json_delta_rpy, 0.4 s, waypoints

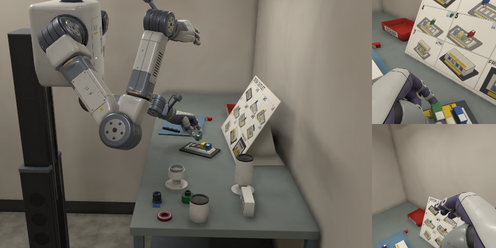R 406 -67 492, -20 75 -63, 84 46 28, 96, tips 15 -12 123, 21 106 124, 4 106 125, -13 107 122, -28 104 102. L 493 167 70, 58 -28 -77, -49 -87 -5, 13, tips 15 -28 124, 15 -67 125, 6 -45 63, -10 -43 56, -22 -42 51. Base. Camera 447 -1429 700, 0 94 -34, 100 1 2

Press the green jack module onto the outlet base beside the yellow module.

{"right": {"position": {"x": -0.3, "y": 0.4, "z": 0.2}}, "left": {"position": {"x": -0.4, "y": 0.3, "z": -4.9}, "rotation": {"roll": -0.2, "pitch": -0.3, "yaw": 0.4}, "grip": 0.00, "thumb": {"thumb_x": 1.3, "thumb_y": -20.0, "thumb_z": -6.9}, "index": {"index_x": 3.4, "index_y": 20.5, "index_z": -6.4}, "middle": {"middle_x": 0.0, "middle_y": 0.7, "middle_z": 0.7}, "ring": {"ring_x": -0.1, "ring_y": -0.2, "ring_z": -0.3}, "little": {"little_x": 0.6, "little_y": 0.8, "little_z": 0.3}}, "base": {"forward": 0.0, "left": 0.1, "turn_left": 0.0}}
